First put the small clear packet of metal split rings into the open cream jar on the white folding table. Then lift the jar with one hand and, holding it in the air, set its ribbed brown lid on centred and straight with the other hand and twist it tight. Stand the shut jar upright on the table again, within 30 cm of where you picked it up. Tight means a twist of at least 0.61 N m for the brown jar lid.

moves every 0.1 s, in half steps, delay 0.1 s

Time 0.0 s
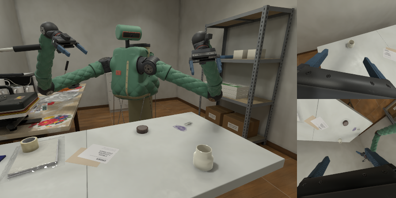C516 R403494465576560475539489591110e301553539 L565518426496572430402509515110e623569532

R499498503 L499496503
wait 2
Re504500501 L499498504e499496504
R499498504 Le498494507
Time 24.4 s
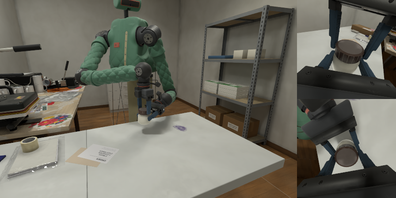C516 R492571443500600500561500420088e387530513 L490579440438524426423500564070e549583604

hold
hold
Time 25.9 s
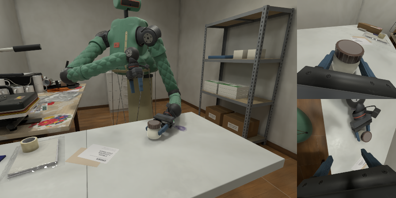C516 R481548467513595472556470423088e359529518 L502592425438524426423500564070e557582591

R495492517495500498500 L501504502
hold
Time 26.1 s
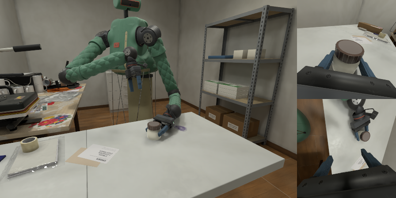C516 R480546469515594469555466424088e356530520 L502594425438524425423500564070e556582591

R499498503
hold
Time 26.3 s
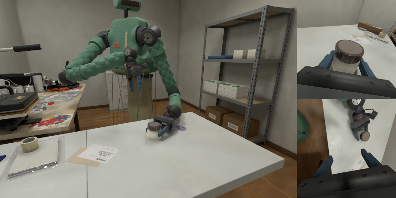C516 R480547469515594469555466424088e356530520 L502594425438524425423500564070e557582591

hold
L499498503
L498498501500500500526
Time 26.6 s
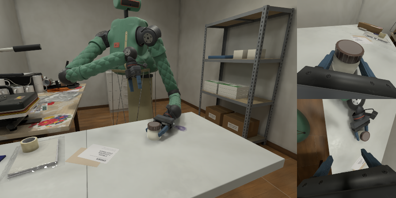C516 R479547469515594469555466424088e355530520 L502594425438524425423500564070e556582591

hold
hold
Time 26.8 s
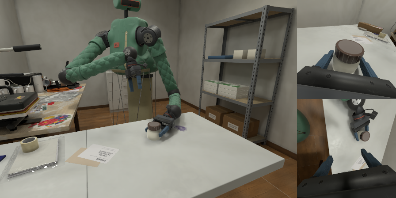C516 R480547469515594469555466424088e355530520 L502594425438524425423500564096e556583591

hold
R499496503
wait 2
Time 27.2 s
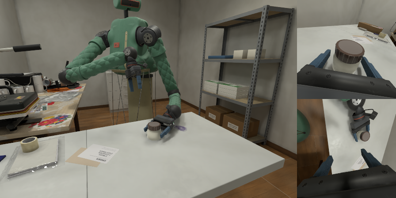C516 R479546469515594469555466424088e355530520 L502594425438524425423500564096e556582591

hold
L507492513
L517484524
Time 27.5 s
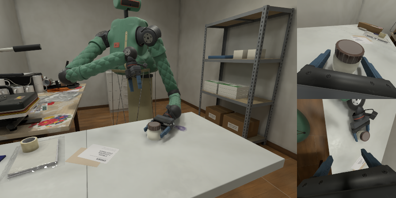C516 R479547469515594469555466424088e355530520 L503594426438524425423500564096e557582592

L531474540e517488530
L541462551501500497500e525482540
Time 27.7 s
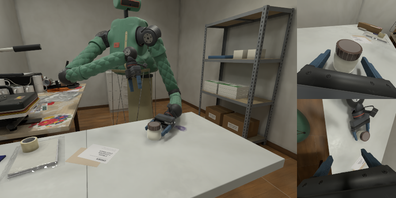C516 R479547469515594469555466424088e355530520 L504592428438524425423500564096e558582593

L543448557508500493500e539474539
L539436552513500489500
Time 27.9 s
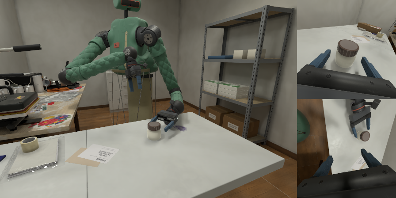C516 R479546469515594469555466424088e355530520 L510587435438527426423500564096e563578601

L532430544518500485500
L529426534521500482500
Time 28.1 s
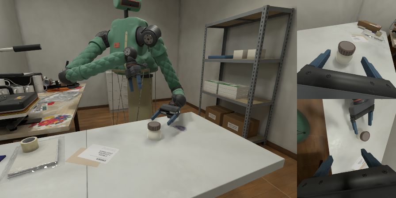C516 R479546469515594469555466424088e355530520 L514580440440535428423500564096e568575603

L519440525520500484500
L512458517513500489500
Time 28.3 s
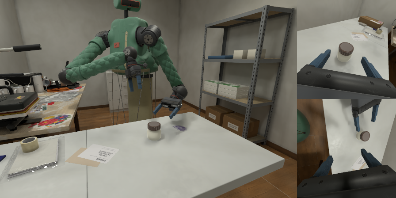C516 R480547469515594469555466424088e355530520 L516573443443544431423500564096e573572602

L505480509
hold
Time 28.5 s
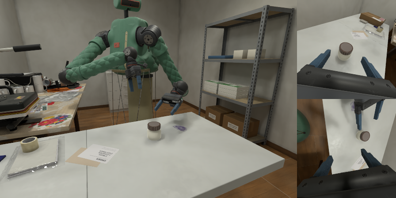C516 R480547469515594469555466424088e355530520 L517571443444547432423500564096e574571602

L499498503500500500500
hold
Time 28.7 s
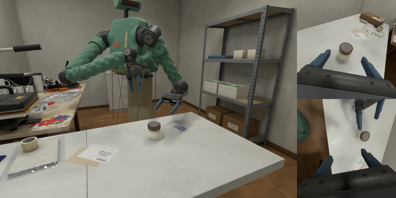C516 R480547469515594469555466424088e355530520 L517571443444547432423500564096e574571602

hold
L499496503
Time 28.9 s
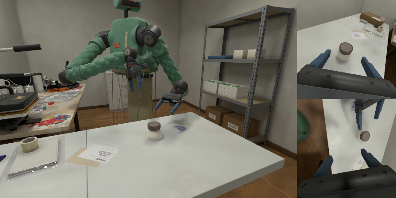C516 R479547469515594469555466424088e355530520 L517571443444547432423500564096e574571602

hold
hold
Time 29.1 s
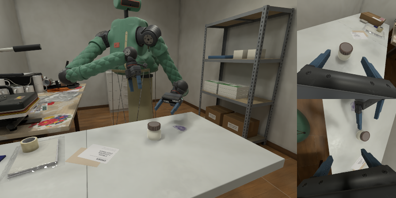C516 R479547469515594469555466424088e355530520 L517571443444547432423500564096e574571602

hold
hold
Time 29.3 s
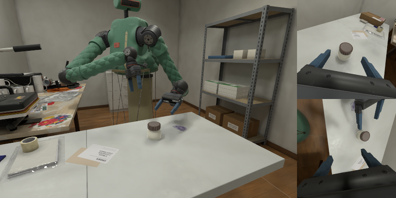C516 R479547469515594469555466424088e355530520 L517571443444547432423500564096e574571602

done
